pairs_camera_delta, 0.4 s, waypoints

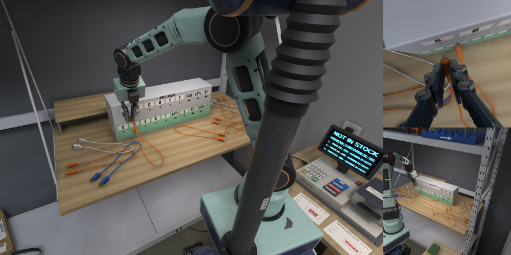R -249 -44 840, -22 61 76, 85 -26 45, 12. Camera 583, 4 -83 -56

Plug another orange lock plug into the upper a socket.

position x=-8 y=-8 z=+12 rotation rx=+0.3 ry=-0.2 rz=+0.2 grip=-12
